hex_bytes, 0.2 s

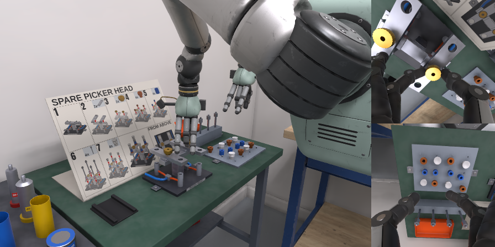R 217 287 1019, 0 100 1, -55 0 -83, 42, tips 0 -32 145, 23 102 130, 0 29 146, -23 102 130. L 11 346 833, 0 100 0, 10 0 99, 22, tips 0 21 145, 23 -78 145, 0 -19 146, -23 -85 142. Base. Camera 463, 1 33 94, 100 -2 0

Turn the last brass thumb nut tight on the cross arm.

800800800800800800A988008008008008008008008008008008008008018017FC81080238CD0F80082780D8008008008007CC80D800812809800800800
